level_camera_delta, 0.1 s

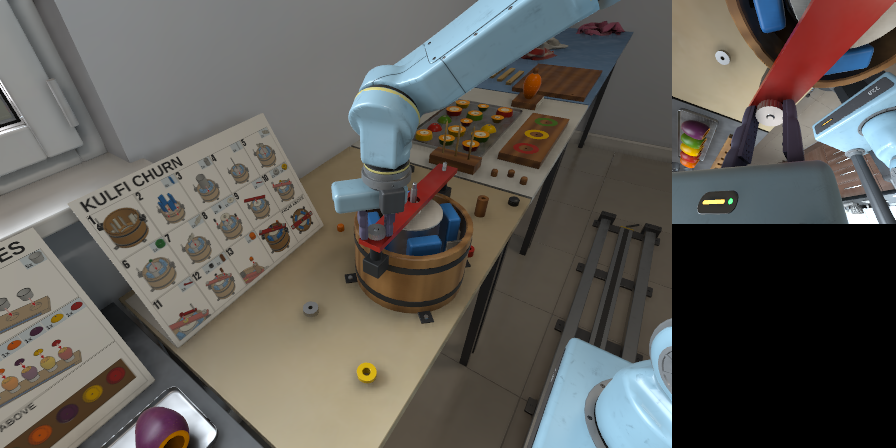R 56 364 445, 0 100 0, 99 0 15, 28. Base. Camera 564, -4 62 78, 100 6 0

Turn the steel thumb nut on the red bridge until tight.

R501501494500544500491 B500500500
